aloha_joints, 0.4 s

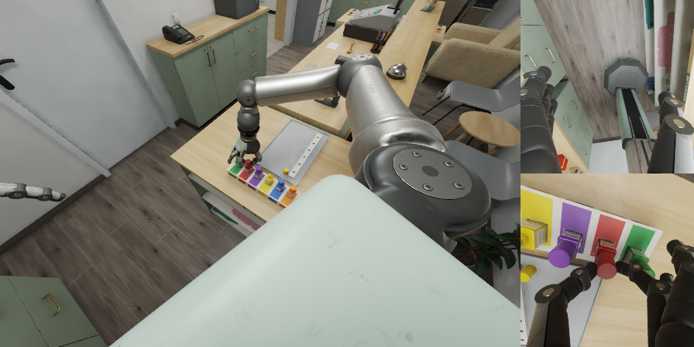R joints 83 54 -98 105 -74 -9 101, 501 -283 972, 5 4 -100, 78 62 7, 18, tips 0 -20 144, 23 77 145, 0 16 146, -23 77 145. L joints 145 40 -133 110 -74 36 -121, 491 269 1254, 0 0 -100, 0 -100 0, 126, tips 0 76 145, 23 -74 147, 0 -74 147, -23 -74 147. Torso joints 864. Base. Head -38 57. Camera 110 -43 1577, 43 -34 -84, -62 -79 0
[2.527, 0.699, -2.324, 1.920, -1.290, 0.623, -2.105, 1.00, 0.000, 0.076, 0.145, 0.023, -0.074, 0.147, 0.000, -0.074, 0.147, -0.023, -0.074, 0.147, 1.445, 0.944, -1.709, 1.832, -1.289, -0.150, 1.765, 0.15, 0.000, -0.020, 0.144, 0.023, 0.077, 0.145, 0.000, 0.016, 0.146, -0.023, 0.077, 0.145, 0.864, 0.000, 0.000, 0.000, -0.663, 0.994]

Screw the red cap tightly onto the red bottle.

[2.523, 0.699, -2.324, 1.921, -1.287, 0.619, -2.103, 1.00, 0.000, 0.076, 0.145, 0.023, -0.074, 0.147, 0.000, -0.074, 0.147, -0.023, -0.074, 0.147, 1.442, 0.914, -1.718, 1.835, -1.316, -0.200, 2.633, 0.03, 0.000, -0.003, 0.138, 0.023, 0.078, 0.145, 0.000, -0.008, 0.135, -0.023, 0.077, 0.145, 0.866, 0.000, 0.000, 0.000, -0.662, 0.994]
